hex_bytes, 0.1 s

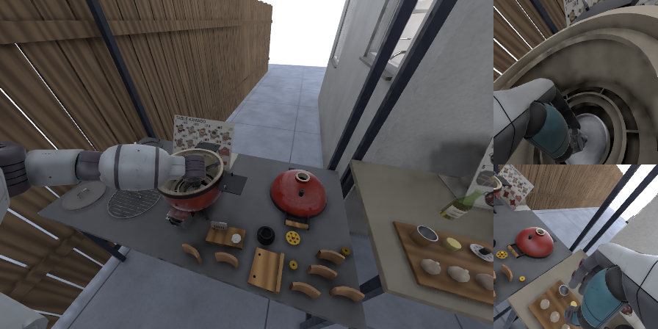R 591 233 76, 0 100 0, -6 0 100, 32, tips 21 32 153, 34 84 155, 9 84 154. L -257 626 536, 0 100 0, 70 0 -72, 1, tips 22 -43 153, 24 -73 155, 9 -56 78. Base. Head 16 41. Camera 733, 0 66 75, 100 0 0

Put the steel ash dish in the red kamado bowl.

800800800800800800BC88008008008008008008008008008097F681F800800800FFF800800800800800800800800800800800800800800
